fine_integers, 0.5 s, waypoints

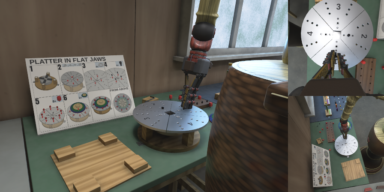R 470 -65 936, -5 20 -98, 98 22 0, 9. Camera -98 412 1202, 85 -43 -32, -44 -90 3
47038,-6508,93617,-18617,-23191,-1897,851

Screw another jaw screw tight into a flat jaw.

47636,-12791,95175,-20390,-23440,-363,653
